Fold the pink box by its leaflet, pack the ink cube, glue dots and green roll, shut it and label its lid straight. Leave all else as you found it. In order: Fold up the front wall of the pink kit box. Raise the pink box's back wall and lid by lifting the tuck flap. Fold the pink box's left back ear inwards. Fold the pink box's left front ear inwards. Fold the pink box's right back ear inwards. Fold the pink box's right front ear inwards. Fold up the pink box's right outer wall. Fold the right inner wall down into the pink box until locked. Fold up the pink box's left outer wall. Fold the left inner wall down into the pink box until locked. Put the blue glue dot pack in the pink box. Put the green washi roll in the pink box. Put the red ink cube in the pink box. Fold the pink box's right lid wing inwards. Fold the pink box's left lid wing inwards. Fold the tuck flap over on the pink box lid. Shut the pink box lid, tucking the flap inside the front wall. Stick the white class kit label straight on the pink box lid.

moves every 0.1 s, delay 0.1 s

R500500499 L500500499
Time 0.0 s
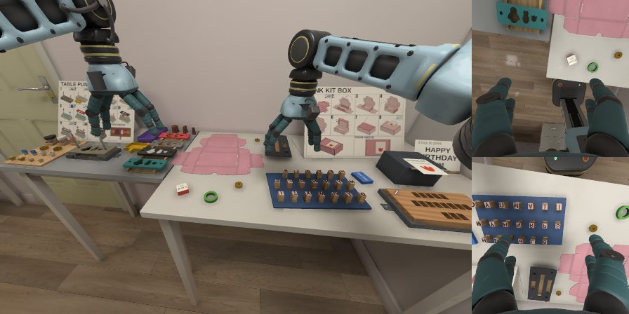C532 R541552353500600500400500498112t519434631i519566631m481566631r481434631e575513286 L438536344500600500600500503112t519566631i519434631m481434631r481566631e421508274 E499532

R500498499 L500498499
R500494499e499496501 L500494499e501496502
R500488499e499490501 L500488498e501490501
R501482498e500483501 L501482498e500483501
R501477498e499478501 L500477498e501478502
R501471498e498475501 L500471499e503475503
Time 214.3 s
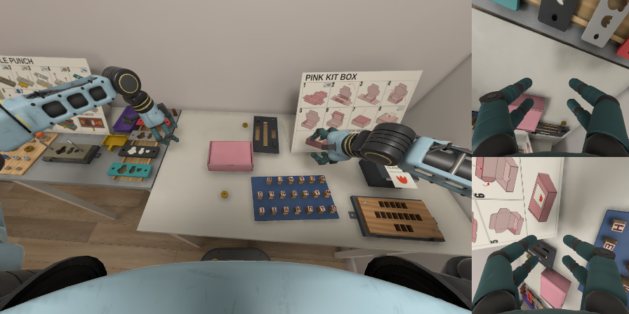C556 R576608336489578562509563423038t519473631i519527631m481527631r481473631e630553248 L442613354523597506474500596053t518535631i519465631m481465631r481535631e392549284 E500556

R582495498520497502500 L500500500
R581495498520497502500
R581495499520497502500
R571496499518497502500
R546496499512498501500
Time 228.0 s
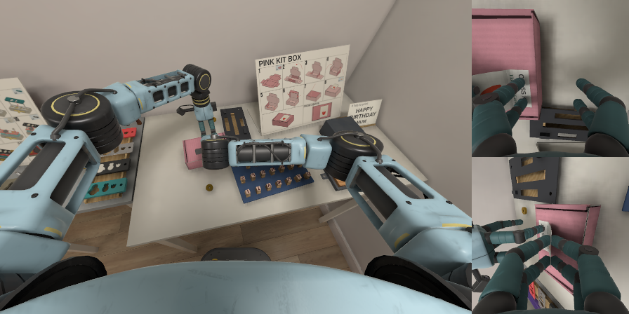C556 R479619346480571568519571432000t519495631i519506630m481506630r481493630e566574303 L473624370500600499473501596075t518546631i519455631m481455631r481546631e434554306 E500556

Rt500490499i500510500m500509500r500492500
Rt500490500i500512501m500511501r500490500
Ri500512501m500507501r500493500
Ri500510501r500496501
hold
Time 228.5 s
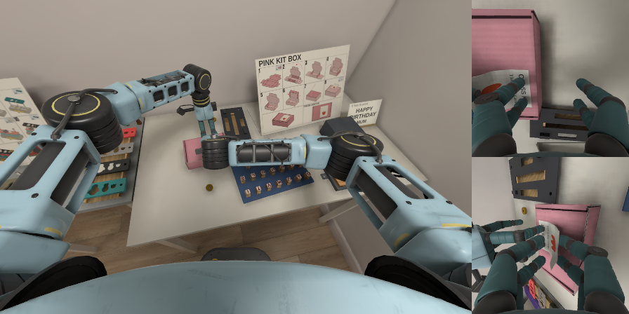C556 R479619346480571568519571432019t519484631i519519631m481517631r481484630e566575303 L473624370500600499473501596075t518546631i519455631m481455631r481546631e434554306 E500556

hold
hold
R502499498494496498500t500492500i500509500m500508500r500493500
R502499496489493496500t500485500i500517499m500517500r500486500
R503498494485491495500i500518499
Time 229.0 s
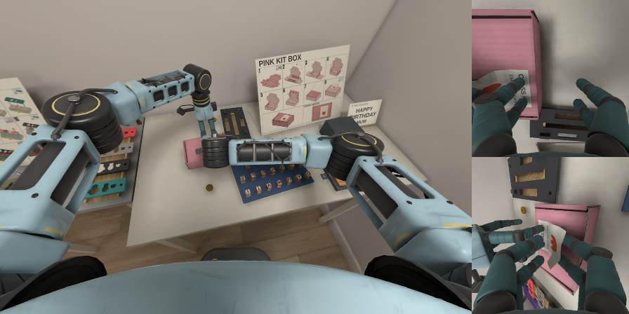C556 R480619346480573565521568430030t519479631i519526631m481520631r481480631e566574303 L473624370500600499473501596076t518546631i519453631m481454631r481546631e434554306 E500556

R503498493484491494500t500492500i500515499m500509500 Lm500501501
R503498491483492493500i500511499m500502500 Li500505501
R502499491482493493500 Li500507501m500506501
R502501491482496493500 Li500509501m500508501
R502503492483500494500i500502500 Li500511501m500509501
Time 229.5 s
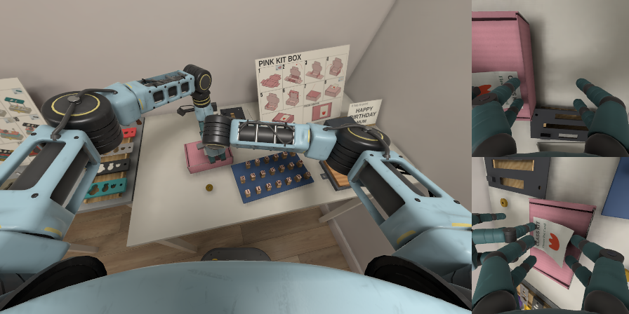C556 R481619343481588544536548420055t519469631i519540630m481532631r481469631e567571304 L473624370500600499473502596082t518546631i519448631m481448631r481546631e434554306 E500556

R501507495486507495500i500492501 Li500511501m500510501
R499510497489511496500i500490501 Li500512501m500510501
R499513499491512496500i500491501 Li500512501m500511501
R500513499491509496500 Li500511500
R500511497492505497500 Lm500509500
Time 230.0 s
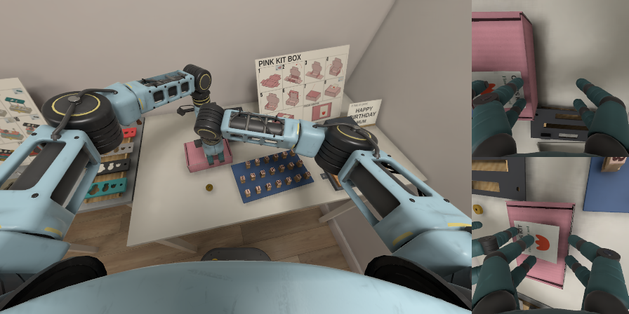C556 R481623341490596528529529409048t519469631i519533631m481531631r481469631e560570305 L473624370500600498473502596077t518546631i519453631m481453631r481546631e434554307 E500556

R501509495493502498500 Lm500509500
R502505492 Li500508501m500508501
R503502490497500499500 L499504501
R504502490 L500504497i500507501
R503504493 L501504492i500506501
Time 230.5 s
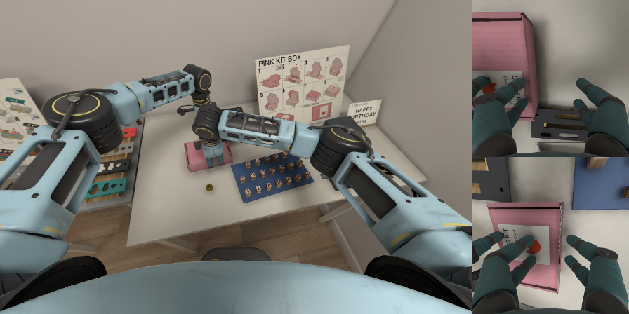C556 R482626338494598520527521406046t519469631i519531631m481531631r481469631e558572304 L473624370500600498473502596074t518546631i519456631m481455631r481546631e434554307 E500556

R501504496 L502504488
L503505486i500502501m500503501
L502505489i500498500m500499500
Li500494500m500495500
R500502499 Li500492500m500490500
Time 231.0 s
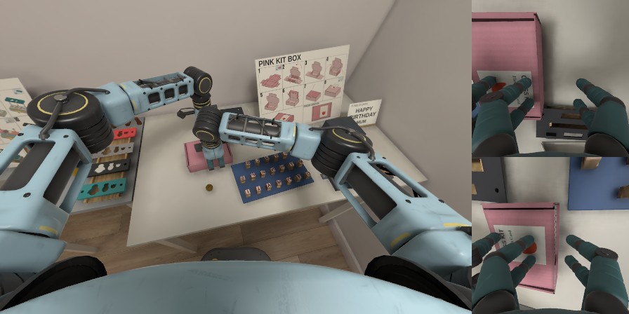C556 R482626336494598520527521406047t519469631i519531631m481531631r481468631e559572304 L474624366500600499473501596065t518546631i519464631m481466631r481546631e430553306 E500556

Rr500502500 L500505498i500490500m500488500
Li500490500m500487500
Li500489500m500487500
R500495499t500498501i500502500m500502500r500501500 L500497498t500502500i500487500m500488500r500502500
R500483499 L500485498i500487500m500493500
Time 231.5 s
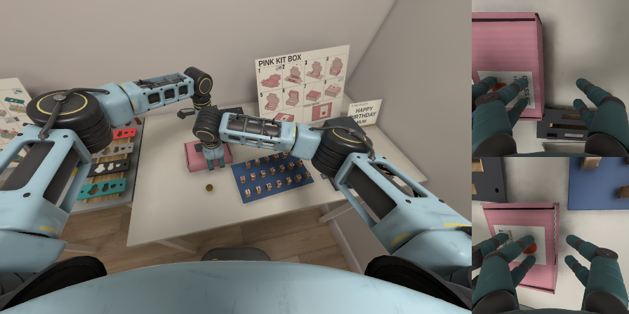C556 R482626336494598520527521406047t519468631i519531631m481531631r481468631e559572304 L474624366500600499473501596071t518546631i519459631m481453631r481546631e430553306 E500556

R506470501r500500499 L494473496i500489500m500499500
R518462504r500499500 L484465491i500499500m500503500
R532462508501500501500t500500499 L471466485i500504500m500504500e466479489
R544465512502500501500 L459471480
R551469514502500501500 L451476477i500504500
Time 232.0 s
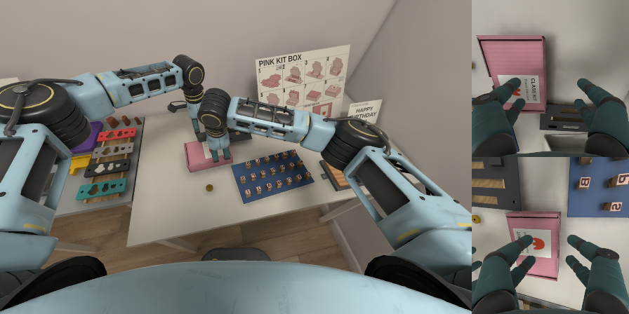C556 R489614338493598520527521406050t519467631i519533631m481533631r481467631e564568305 L468613362500600501473499596082t518548631i519449631m481451631r481547631e423548303 E500556

R554471515502500500500 L448479475
R554471515502500500500 L447479475
R555470515502500500500 L447478475
R546476512502500500500 L447479475e461492467
R529485507 L448478475
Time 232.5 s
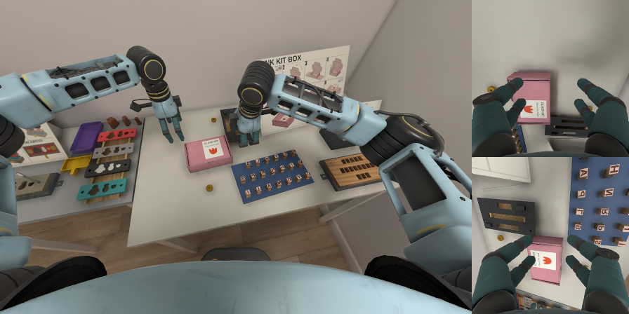C556 R511602345492597524527525407050t519467631i519533631m481533631r481467631e583563302 L446605353500600501473499596079t518548631i519452631m481452631r481548631e402543292 E500556

L457483479
L473489486
hold
hold
hold
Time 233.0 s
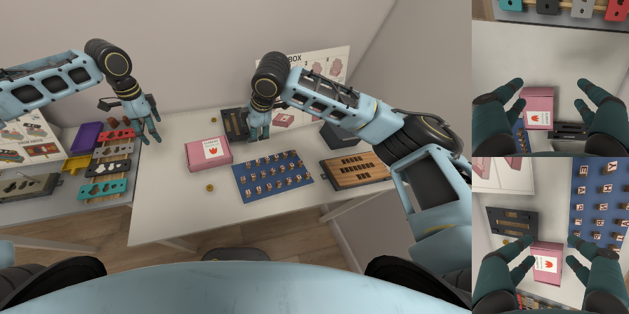C556 R516599346492597524527525407050t519467631i519533631m481533631r481467631e589562301 L433599347500600501473499596079t518548631i519452631m481452631r481548631e392541282 E500556

R501499499
hold
hold
L500500499
hold
hold
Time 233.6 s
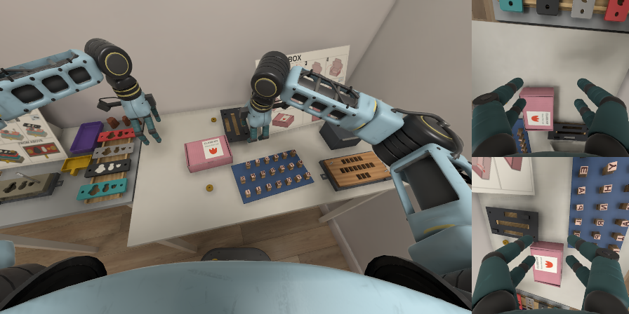C556 R516599346492597524527525407050t519467631i519533631m481533631r481467631e588562301 L433599346500600500473500596079t518548631i519452631m481452631r481548631e391541282 E500556

hold
R500499498
hold
hold
hold
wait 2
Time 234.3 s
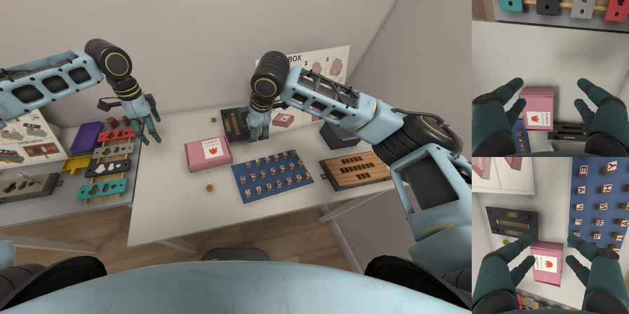C556 R516599346492597524527525407050t519467631i519533631m481533631r481467631e588561301 L433599346500600500473500596079t518548631i519452631m481452631r481548631e391541282 E500556

hold
hold
hold
hold
hold
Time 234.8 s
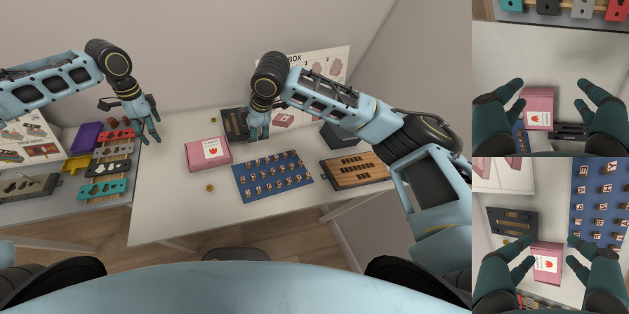C556 R516599346492597524527525407050t519467631i519533631m481533631r481467631e588561301 L433599346500600500473500596079t518548631i519452631m481452631r481548631e391541282 E500556

done
